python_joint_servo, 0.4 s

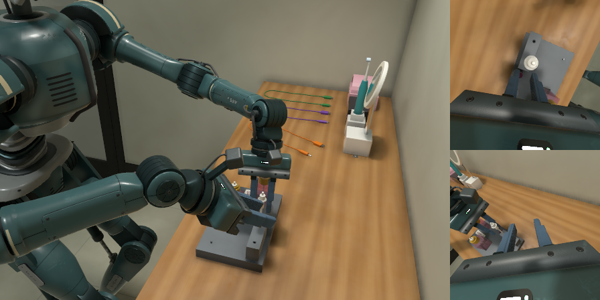R joints 68 62 -68 105 -107 38 8, 585 -217 208, 68 48 -56, 58 -82 1, 37. L joints 70 0 -63 52 -110 82 -41, 571 -62 95, 3 -34 -94, -100 -7 -1, 23. Torso joints 366. Base. Camera 625 -741 662, -17 83 -53, 98 21 2
right.servo_j([1.180, 1.084, -1.195, 1.827, -1.862, 0.666, 0.140])
right.gripper.move(0.037)
left.servo_j([1.225, -0.004, -1.107, 0.912, -1.912, 1.432, -0.709])
left.gripper.move(0.023)
torso.move(0.366)
base.move(0.000, 0.000, 0.000)

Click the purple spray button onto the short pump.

right.servo_j([1.180, 1.083, -1.195, 1.826, -1.861, 0.666, 0.139])
left.servo_j([1.216, -0.003, -1.109, 0.897, -1.913, 1.416, -0.723])
